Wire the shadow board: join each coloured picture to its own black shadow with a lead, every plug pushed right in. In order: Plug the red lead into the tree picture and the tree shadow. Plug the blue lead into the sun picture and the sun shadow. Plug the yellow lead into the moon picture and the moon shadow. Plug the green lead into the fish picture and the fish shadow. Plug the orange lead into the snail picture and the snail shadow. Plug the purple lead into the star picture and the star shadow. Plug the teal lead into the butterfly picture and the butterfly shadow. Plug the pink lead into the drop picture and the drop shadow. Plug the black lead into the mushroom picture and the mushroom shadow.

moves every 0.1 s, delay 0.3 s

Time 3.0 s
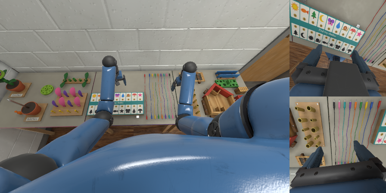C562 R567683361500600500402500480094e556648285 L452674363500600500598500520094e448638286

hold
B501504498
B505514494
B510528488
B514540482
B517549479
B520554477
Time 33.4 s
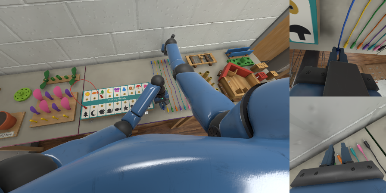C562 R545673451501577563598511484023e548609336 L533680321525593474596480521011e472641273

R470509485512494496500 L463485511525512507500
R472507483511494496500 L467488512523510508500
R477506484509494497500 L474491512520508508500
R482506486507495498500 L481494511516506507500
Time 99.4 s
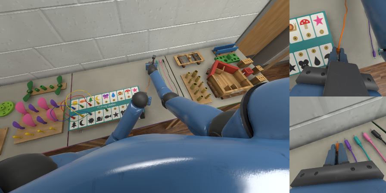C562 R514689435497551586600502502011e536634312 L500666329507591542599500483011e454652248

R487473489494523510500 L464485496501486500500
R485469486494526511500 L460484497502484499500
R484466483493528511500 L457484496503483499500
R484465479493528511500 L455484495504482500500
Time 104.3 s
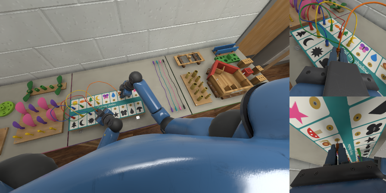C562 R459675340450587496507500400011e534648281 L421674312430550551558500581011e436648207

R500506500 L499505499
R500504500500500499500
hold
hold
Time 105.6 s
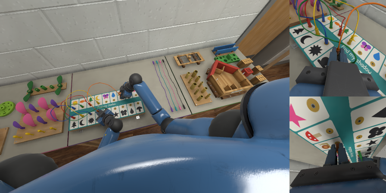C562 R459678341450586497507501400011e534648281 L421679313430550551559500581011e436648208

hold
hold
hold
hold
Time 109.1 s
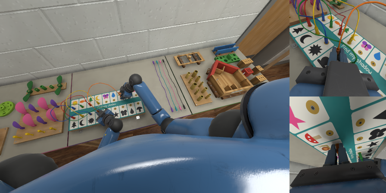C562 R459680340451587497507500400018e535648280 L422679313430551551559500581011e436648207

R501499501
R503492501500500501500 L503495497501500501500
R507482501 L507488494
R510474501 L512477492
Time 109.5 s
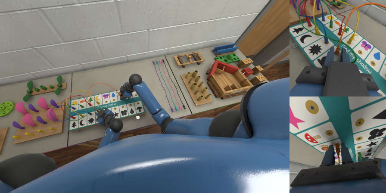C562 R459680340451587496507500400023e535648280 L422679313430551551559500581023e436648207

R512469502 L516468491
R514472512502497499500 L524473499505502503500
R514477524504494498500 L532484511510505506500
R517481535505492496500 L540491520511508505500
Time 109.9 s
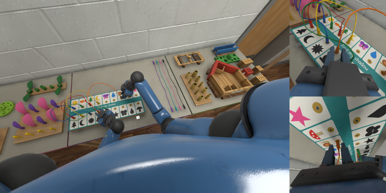C562 R462673341450587497507500400023e535648281 L425673310430550551559499581023e433647207

R522485542506490495500 L545495524509511502500
R526491546506489494500 L546500524503513496500
R529496549506488493500 L547506522497515490500
R530500548506488493500 L547509515491516485500
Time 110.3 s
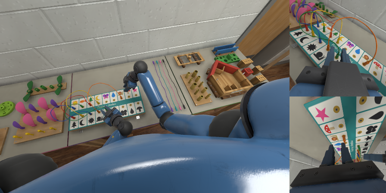C562 R469662350453588497515505401023e533645290 L439665314431539561565494576023e430649215

R530502545506488493500 L548510507487516482500
R529502542505489492500 L550511501484515480500
R529501541505489492500 L552510498483514480500
R529501540505489492500 L554510498481512480500
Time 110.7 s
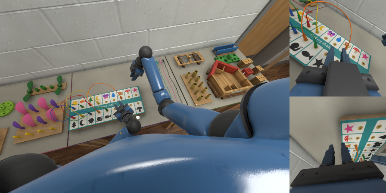C562 R481660371462592498533511406023e532637305 L459666322452549573578486561023e433651223

R530501540505489492500 L557510499480510481500
R531501540505489492500 L557509501478509484500
R531500539505489492500 L556509504476508486500
R532500538506489492500 L553511505474507489500
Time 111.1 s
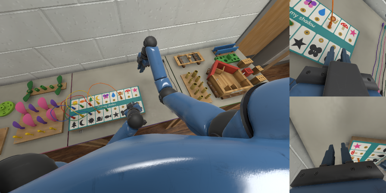C562 R494660390473596498551512415023e533628318 L482671322484576564583476550023e440652230

R533499538506488492500 L549513505473507492500
R535499538507488492500 L545515504472508493500
R536498538508487492500 L542515502472508494500
R538499538509486490500 L544512498474507496500
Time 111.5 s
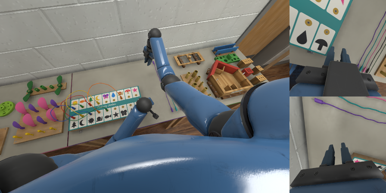C562 R508661407485599502566511426023e535616329 L507676324507594534584476549023e455652247

R539499538511485489500 L547508495477506497500
R537501534512485490500 L547505492481505498500
R534502531512486491500 L546502491485504499500
R527503525510488492500 L539501493489503499500
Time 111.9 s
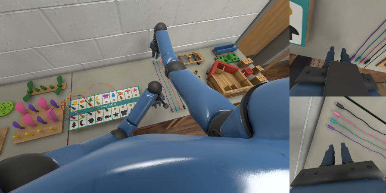C562 R522660422495599509579509440023e539602338 L524682324516599497588488547023e470644267

R519503518508490493500 L530501495492502498500
R512504512506493495500 L520503497495500498500
R507503507504497497500 L511503498497500499500
R502501504502499499500 L505502499
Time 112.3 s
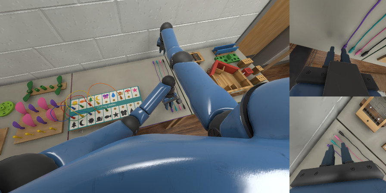C562 R538661436506597525591505460023e543593343 L544684321516594470591498542023e484632279

hold
R500499500
hold
hold
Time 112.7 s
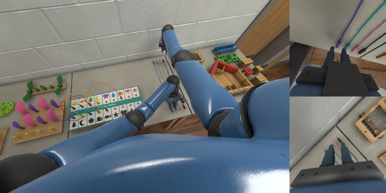C562 R544663441509594532595501468023e544592343 L552685320517591462591500541023e489627283

hold
hold
R499500499
hold
hold
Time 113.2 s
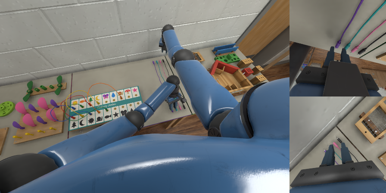C562 R544663441509594532595502468023e544592343 L552685320517591463591500541023e489627283

hold
L500505501497500499500
L500511503494500498500
L500512503494500497500
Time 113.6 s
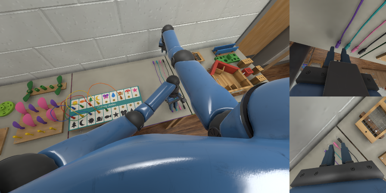C562 R543663441509594532595501468023e544593343 L552685320517591463591500541023e489627283

L500511501496500498500
L500508500498500499500
L500505499499500499477
hold
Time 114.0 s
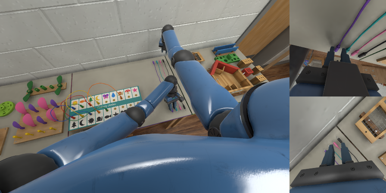C562 R543663441509594532595502468023e544593343 L552690321520588456591500541023e490623286

L500501500
hold
hold
hold
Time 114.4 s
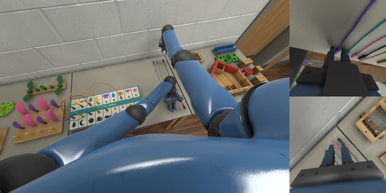C562 R543663441509594532595502468023e544593343 L552692321521587455591500541023e490622288

hold
R499501501501499500500 L500497500501501499500
R498502502502499500500 L498493500503502498500
R498503502502499500500 L491489500505503497500
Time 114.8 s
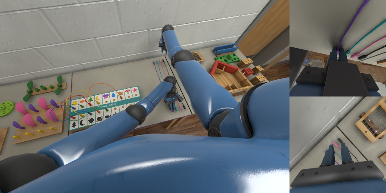C562 R543663441509594532595501468023e544593343 L552692321520587454591500541011e490622288

R497504503503498500500 L484487500506503496500
R495507505505497500500 L477484499509504495500
R493510506506496499500 L470482497512506495500
R491513507509495499500 L466482496516507495500
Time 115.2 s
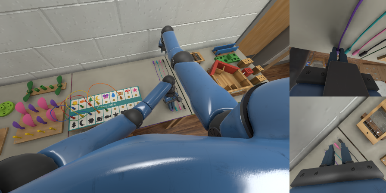C562 R543664441509593535595502470023e544594342 L549688321522588459592494538011e487626285

R489516507512494498500 L463483497521508496500
R485519505514493497500 L463486500525509499500
R481520503517492496500 L465489504528510503500
R479520498519491496500 L469491508529511507500
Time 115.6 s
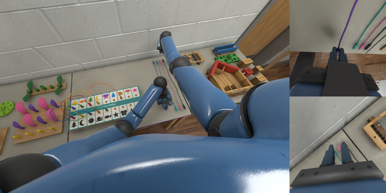C562 R539669444507588546597504477023e543600340 L536680320527594477594480526011e475639273

R479518495519491497500 L471492511529511510500
R481514492518491497500 L472492512528509510500
R483509490516491498500 L472492513527508509500
R486506489514492499500 L475493514523507508500
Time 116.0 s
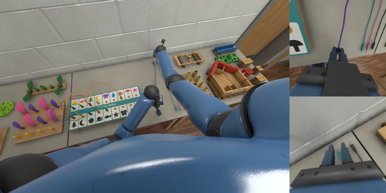C562 R531678445505573568600503491023e541617329 L521675323521597514598479502011e464648258

R489504489512494499500 L479493513519506506500
R493505491508496500500 L484495510513504504500
R496505493505497500500 L489497507509502503500
R498504496503498500500 L495498504505501502500
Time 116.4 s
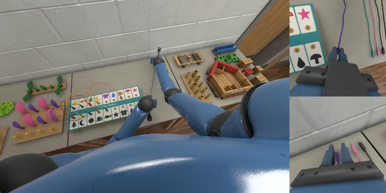C562 R524681441498557582600501502023e540631316 L511672328513589544599493486011e455652246

hold
hold
hold
hold
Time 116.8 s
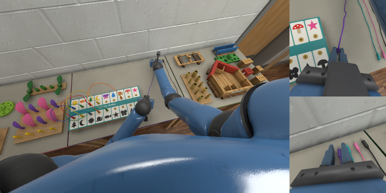C562 R522683438494550587600500507023e541635311 L506671331511582557598500481011e451652242

hold
R501506498500502500500
R502512496500504500500
R501513497500504500500
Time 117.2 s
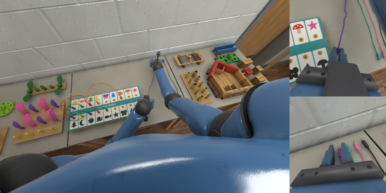C562 R522684438494550587600500507023e541635311 L506671331511582557598500481011e451652242

R500511499500503500500
R500508500
R500506500500501500477
hold
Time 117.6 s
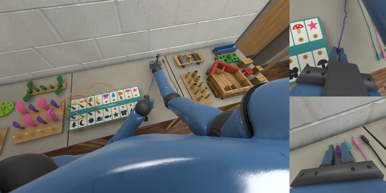C562 R523688437498550587600500502023e540635311 L506671331511582556598500481011e451652242

hold
hold
hold
hold
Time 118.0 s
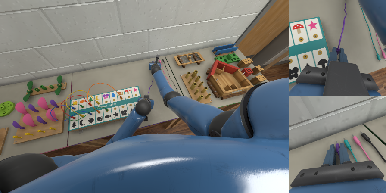C562 R522690437499549587600500501012e539633313 L506671331511582556598500481011e451652242

hold
R498497498499502502500 L498498499501499499500
R496492495498505505500 L496496498502497497500
R492484491498509509500 L493494496503494495500
R488479487498512512500 L491492494504492494500
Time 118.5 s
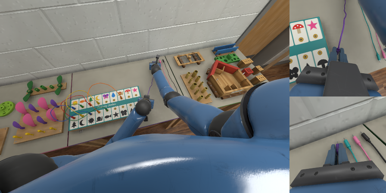C562 R522690437499550587600500501011e539633313 L506671331511582557598500481011e451652242

R486474481497514514500 L490489493505491493500
R484468477496516516500 L488487493506490491500
R483465473495518517500 L488486493506489490500
R481464469494519518500 L487485493506488490500
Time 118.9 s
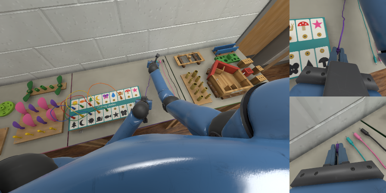C562 R519685433503553585598513488011e538637308 L503668329511579561599494489011e448653238

R480464465494519518500 L487485494506488489500
R480465463494519517500 L486485495506489489500
R479470460494519517500 L485484494506489489500
R478475457493519517500 L483483494507489490500
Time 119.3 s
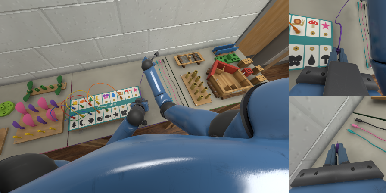C562 R510668419511562578583538458011e535640300 L497661326511570570597478507011e442653231

R478479454492519517500 L480483494507489491500
R476481451491519518500 L478484494507490493500
R474484449491517518500 L475485494507490496500
R473487449491516518500 L472487493506490499500
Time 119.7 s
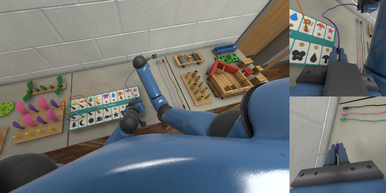C562 R501655400514572568555551434011e530642296 L490654323509561579590461520011e436652225

R473490448490514518500 L470490494505489503500
R474494446489510519500 L467494496504489507500
R480504448487506521500 L461500495502489513500
R488513452485502522500 L456507495500488517500
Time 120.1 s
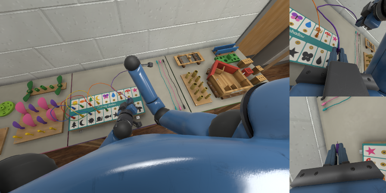C562 R490649378508583555521552417011e526642292 L478648321500553585584454529011e429649218

R496523461482498521500 L460518497497489517500
R503531472481495519500 L468529499495491516500
R506535482481493517500 L476535501494492514500
R507534489482493515500 L483537502493494511500
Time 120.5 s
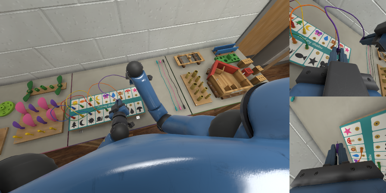C562 R483650358488591540502540408011e530646285 L463649319478549585585468541011e426648213

R507530494485495513500 L489533502494496509500
R506524496489496510500 L493527501495497507500
R504516497493497507500 L496520500496498504500
R502511498495498505500 L498512500497498503500
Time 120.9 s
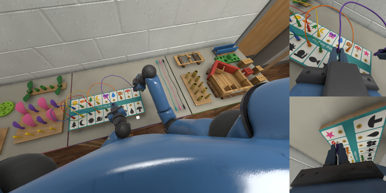C562 R485666348459591508504510401011e540649280 L450665319457549576584492553011e427648212

R501505499 L499506500
R501501500
hold
L500499500
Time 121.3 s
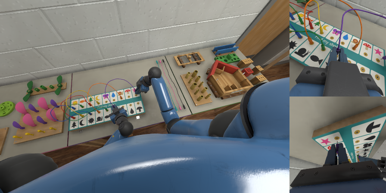C562 R486673347450587496507500400011e543650279 L449672319451550572583500556011e429648214

hold
hold
R500503500 L500502500
R499507500 L500505500
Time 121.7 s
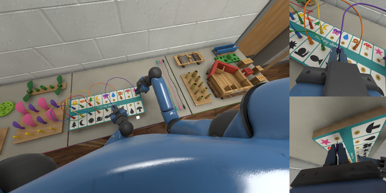C562 R487673347450587497507500400011e543650279 L449673320451550572583500556011e429649214

R499507500 L500506500
R500506500 L500505500
R500507499 L499506500
R500508499 L499508500499500499500
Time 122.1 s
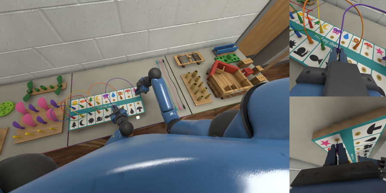C562 R486675347450587497507500400011e543650279 L449674320451550572583500556011e429649214

hold
R500504500499500499500 L500503500
hold
hold
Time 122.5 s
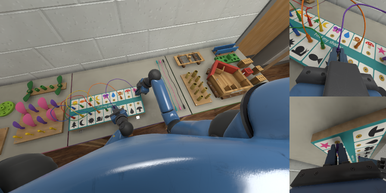C562 R486677347450586497507501400011e544650278 L448676320451550572583500556011e429648214

R500505499 L500504500
R500508499 L500507500499500500500
R500511499499500498500 L499509500498500500500
R500513498 L499512500
